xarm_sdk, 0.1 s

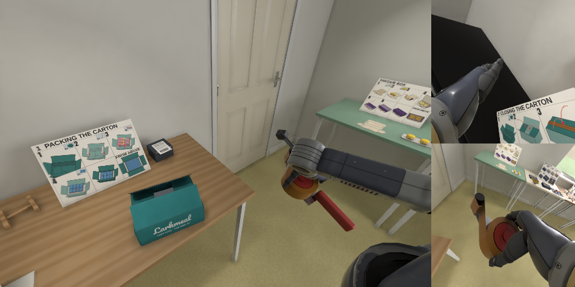R 431 -450 271, 25 1 -97, 11 -99 2, 96, tips 15 -10 123, 21 107 122, 4 106 125, -13 102 122, -28 101 104. L 365 528 368, 66 52 -54, -42 -34 -84, 27, tips 56 -104 74, 26 -139 103, 4 -153 102, -18 -145 98, -40 -123 85. Base. Head -20 36. Camera 115 -32 737, 76 -28 -58, -34 -94 0
right.set_servo_cartesian([431.2, -449.7, 271.1, 179.0, -14.7, 6.4])
right.set_gripper_position(850)
right.move_thumb(15.3, -9.8, 122.9)
right.move_index(21.1, 107.0, 122.3)
right.move_middle(4.1, 106.5, 125.4)
right.move_ring(-12.7, 102.2, 122.4)
right.move_little(-27.8, 100.8, 104.3)
left.set_servo_cartesian([365.4, 527.7, 367.7, -122.8, 0.0, -51.4])
left.set_gripper_position(243)
left.move_thumb(55.7, -103.7, 74.2)
left.move_index(26.0, -138.8, 102.5)
left.move_middle(4.5, -153.5, 101.7)
left.move_ring(-17.7, -145.1, 97.8)
left.move_little(-39.9, -122.7, 85.3)
base.move(0.0, 0.0, 0.0)
head.move(-20.0, 35.6)

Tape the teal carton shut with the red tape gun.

right.set_servo_cartesian([447.8, -440.2, 270.1, 177.5, -14.3, 15.3])
right.set_gripper_position(766)
right.move_thumb(13.1, 22.3, 124.8)
right.move_index(20.4, 85.9, 126.6)
right.move_middle(4.1, 84.5, 126.0)
right.move_ring(-11.4, 94.3, 123.6)
right.move_little(-27.5, 101.5, 103.4)
left.set_servo_cartesian([403.7, 496.6, 344.8, -126.6, -0.7, -58.4])
left.set_gripper_position(251)
left.move_index(26.9, -143.9, 96.5)
left.move_middle(4.0, -153.0, 101.5)
left.move_ring(-17.8, -145.2, 98.0)
head.move(-19.9, 35.5)
